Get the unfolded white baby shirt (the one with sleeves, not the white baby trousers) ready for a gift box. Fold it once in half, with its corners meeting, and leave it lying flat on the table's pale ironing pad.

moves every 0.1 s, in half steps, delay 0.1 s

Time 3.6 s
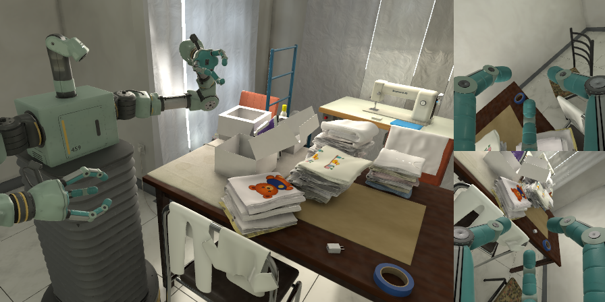C525 R426600409563522574576462447051t500466647i529517647m471517647e322598384 L492549513545516412411498454051t500534647i529483647m471483647e477597602

hold
hold
R504500506499502502500 L500506496
R510508511500506504500 L502518490502500501500
R524520524502514510500 L512542479504500502500
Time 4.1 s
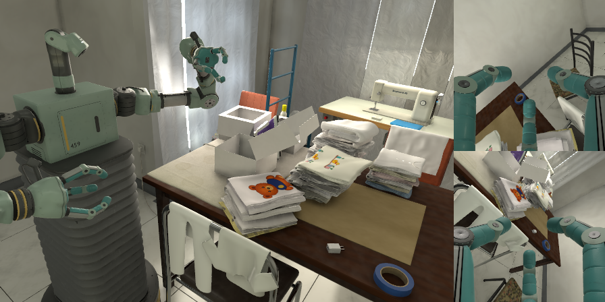C525 R427600409564523574576463446051t500466647i529517647m471517647e322598384 L493550512545516412411498454051t500534647i529483647m471483647e477597603

R533530535504520515500 L518562471505500504500
R537534539505522518500 L521568468
R535532538504520515500e510474498 L519564469503500503500e498530495
R534528535505518513500e513444499 L517558473504500502500e501540487
R533528533502520514500e517418501 L517560473505500502500e502544486
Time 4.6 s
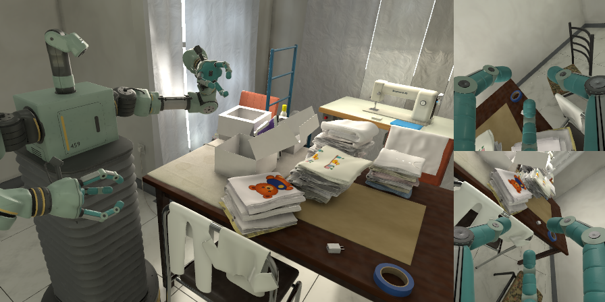C525 R434607416570528566572472436051t500466647i529517647m471517647e323594384 L497562506545519413411497454051t500534647i529483647m471483647e477605602

R535532534503522517500e529406504 L519566469505502502500
R540538538504524520500e541406507 L521574463505500504500
R546546543505528522500e560410512 L525586459506500505500
R553552548504532524500e576414517 L528596453506500505500
R557556552505534527500e591424522 L532606449508502506500
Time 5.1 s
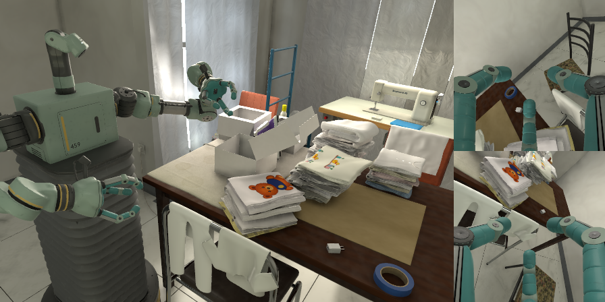C525 R444615423576535555563483424051t500466647i529517647m471517647e332575386 L502579498544524414411497454051t500534647i529483647m471483647e476615598

R559558553505536528500i501500500 L533612447508502506500
R561560554505536528500 L534612445510500507500
R562558557505536527500 L534610445513500510500
R561560559505536527500 L532610444518500513500
R562558557505536527500 L532610444523502517500
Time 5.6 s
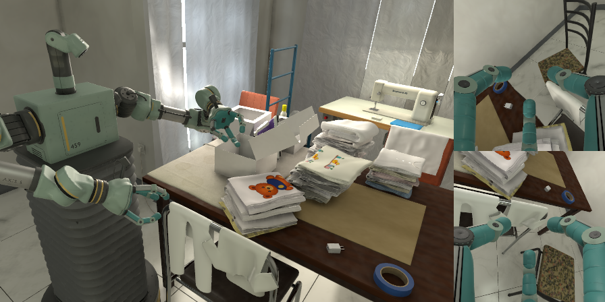C525 R458628434580548536543498410052t500466647i529517647m471517647e354567391 L509603487541533415411495455051t500534647i529483647m471483647e476626591

R562558557505536527500m499500500 L532610444528502520500
R562558557507536527500 L534608445529502522500
R561558559507536527500e604574532 L532606444529504522500e515506423
R562556557507536527500e599598534 L532608444529504522500e513506418
R561556559505536527500e595624538 L533608442531504523500e512504411
